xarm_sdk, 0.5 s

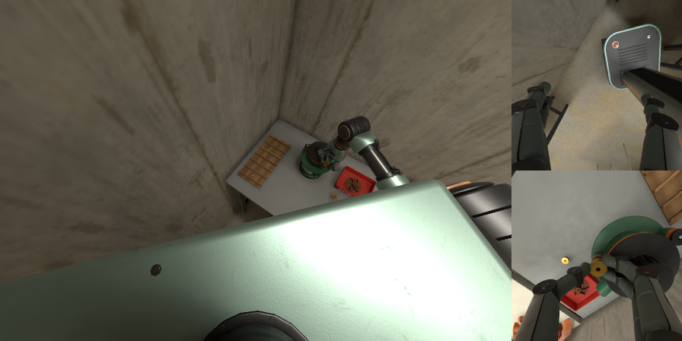R 388 -406 194, 0 0 -100, 100 4 0, 15, tips 0 -16 145, 12 15 146, -12 16 146. L 69 275 53, 0 0 -100, -27 -96 0, 126, tips 0 75 146, 12 -74 147, -12 -74 147. Base. Camera 110 -15 867, 42 -10 -90, -23 -97 0
right.set_servo_cartesian([388.2, -406.1, 193.8, -179.8, 0.1, 92.1])
right.set_gripper_position(100)
right.move_thumb(0.0, -16.4, 144.7)
right.move_index(11.5, 15.2, 145.9)
right.move_middle(-11.5, 15.8, 146.1)
left.set_servo_cartesian([69.4, 275.0, 53.4, -179.9, 0.0, -15.6])
left.set_gripper_position(850)
left.move_thumb(0.0, 75.0, 145.5)
left.move_index(11.5, -73.6, 146.7)
left.move_middle(-11.5, -73.9, 146.8)
base.move(0.0, 0.0, 0.0)

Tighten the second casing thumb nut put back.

right.set_servo_cartesian([389.4, -405.4, 193.9, -179.7, 0.1, 25.5])
right.set_gripper_position(1)
right.move_thumb(0.0, 1.6, 136.6)
right.move_index(11.5, 2.9, 141.3)
right.move_middle(-11.5, 1.5, 140.6)
left.set_servo_cartesian([69.5, 274.8, 53.5, -179.9, 0.0, -15.6])
left.move_thumb(0.0, 75.2, 145.4)
left.move_index(11.5, -74.1, 146.5)
left.move_middle(-11.5, -74.0, 146.7)
base.move(-0.1, -0.1, 0.0)
